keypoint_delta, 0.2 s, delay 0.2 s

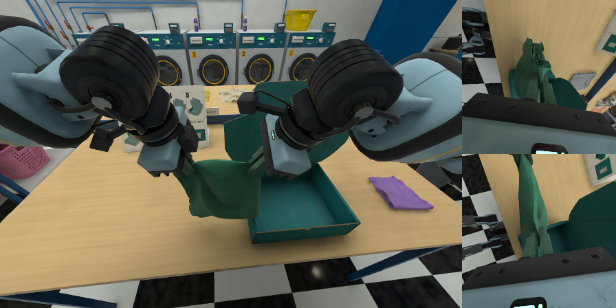R 48 244 227, -38 89 23, 1 -25 97, 7. L -91 247 230, 14 96 25, 0 -26 97, 7. Base. Head 0 42. Camera 512, 0 67 74, 100 0 0

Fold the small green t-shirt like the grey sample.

R500500500501499505501501496 L500500500501501496501499505 B492431514
